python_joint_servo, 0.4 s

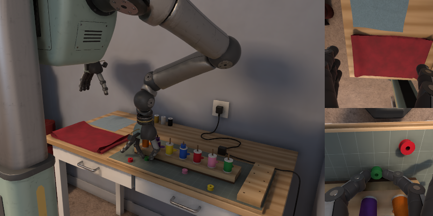R joints 64 26 -113 109 -60 -39 74, 346 -92 28, 11 3 -99, -7 100 2, 17, tips 0 -22 145, 23 98 134, 0 13 146, -23 100 131. L joints 102 55 -120 108 -68 0 -128, 480 319 213, 0 0 -100, 0 -100 0, 126, tips 0 76 145, 23 -74 147, 0 -74 147, -23 -74 147. Torso joints 824. Base. Camera -423 -632 501, 82 50 -28, 53 -85 3
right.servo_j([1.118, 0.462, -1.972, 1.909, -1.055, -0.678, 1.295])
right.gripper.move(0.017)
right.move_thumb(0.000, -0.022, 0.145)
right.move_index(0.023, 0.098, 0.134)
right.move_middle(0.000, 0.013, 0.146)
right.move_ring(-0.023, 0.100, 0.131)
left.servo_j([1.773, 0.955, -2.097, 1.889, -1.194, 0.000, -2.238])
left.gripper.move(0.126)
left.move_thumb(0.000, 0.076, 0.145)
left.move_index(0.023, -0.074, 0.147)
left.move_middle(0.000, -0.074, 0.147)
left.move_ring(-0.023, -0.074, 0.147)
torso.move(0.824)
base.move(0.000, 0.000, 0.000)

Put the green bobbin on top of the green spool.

right.servo_j([1.175, 0.494, -1.959, 1.996, -1.097, -0.646, 1.241])
right.gripper.move(0.001)
right.move_thumb(0.000, -0.015, 0.144)
right.move_index(0.023, 0.093, 0.138)
right.move_middle(0.000, 0.006, 0.144)
right.move_ring(-0.023, 0.091, 0.138)
left.servo_j([1.774, 0.956, -2.096, 1.892, -1.194, -0.001, -2.237])
